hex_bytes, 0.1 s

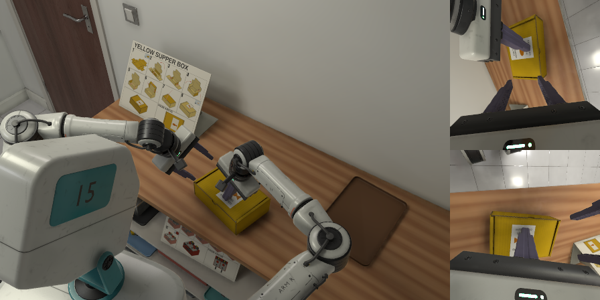R 11 981 752, -20 95 24, -61 -31 73, 0. L -72 904 803, 41 84 34, -64 53 -55, 70. Base. Camera 1064, 0 72 69, 100 0 0

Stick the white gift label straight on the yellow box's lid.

7FF7F076B800800800AFF80080080080080080073C800800800
